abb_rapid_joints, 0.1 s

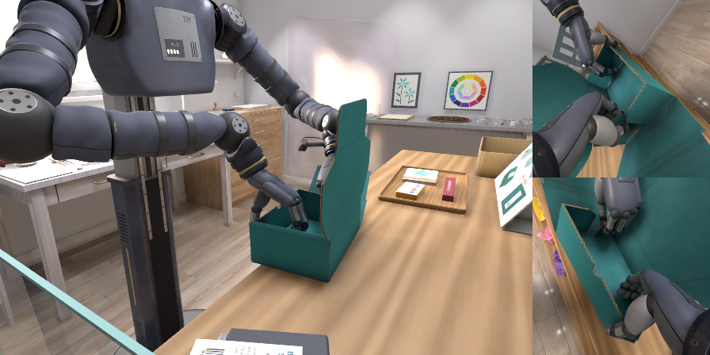R joints 43 38 -80 112 23 -67 44, 441 -89 895, -2 -17 -99, 84 53 -11, 55, tips 12 2 124, 21 72 126, 4 73 125, -12 79 122, -26 76 109. L joints 30 37 -54 97 62 -49 -55, 492 94 890, 32 0 -95, -4 100 -1, 0, tips 18 -44 122, 21 -56 126, 4 -51 124, -12 -47 120, -28 -51 110. Torso joints 835. Base. Camera 755 -585 1195, -54 79 -29, 83 56 -2
T_ROB_R: MoveAbsJ [42.9,38.0,-79.5,111.6,22.6,-66.6,43.6], vmax, fine, tool0;
T_ROB_R: g_MoveTo 55.3;
T_ROB_R: Set_thumb [12.3,2.1,124.3];
T_ROB_R: Set_index [21.1,72.2,125.5];
T_ROB_R: Set_middle [3.8,72.6,125.0];
T_ROB_R: Set_ring [-12.1,79.0,121.7];
T_ROB_R: Set_little [-26.0,76.1,109.2];
T_ROB_L: MoveAbsJ [29.9,36.8,-53.9,96.8,62.5,-49.0,-55.4], vmax, fine, tool0;
T_ROB_L: g_MoveTo 0.0;
T_ROB_L: Set_thumb [17.9,-44.0,121.6];
T_ROB_L: Set_index [20.6,-56.2,125.7];
T_ROB_L: Set_middle [3.7,-51.3,123.9];
T_ROB_L: Set_ring [-12.2,-46.9,120.5];
T_ROB_L: Set_little [-27.9,-50.7,109.6];
Set_torso [834.6];
Set_base [0.0,0.0,0.0];

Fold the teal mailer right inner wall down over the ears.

T_ROB_R: MoveAbsJ [41.0,43.4,-79.4,113.0,24.5,-55.2,40.3], vmax, fine, tool0;
T_ROB_R: g_MoveTo 49.3;
T_ROB_R: Set_thumb [12.1,5.3,124.8];
T_ROB_R: Set_index [21.2,72.1,125.6];
T_ROB_R: Set_middle [3.8,72.7,125.0];
T_ROB_R: Set_ring [-12.1,78.8,121.6];
T_ROB_R: Set_little [-28.0,73.3,109.3];
T_ROB_L: MoveAbsJ [29.7,36.1,-54.6,94.4,63.0,-48.9,-56.5], vmax, fine, tool0;
T_ROB_L: Set_thumb [20.6,-74.6,102.8];
T_ROB_L: Set_index [19.3,-33.2,114.6];
T_ROB_L: Set_middle [4.9,-41.5,119.2];
T_ROB_L: Set_ring [-11.7,-44.2,119.2];
T_ROB_L: Set_little [-27.8,-51.5,109.6];
Set_torso [833.5];
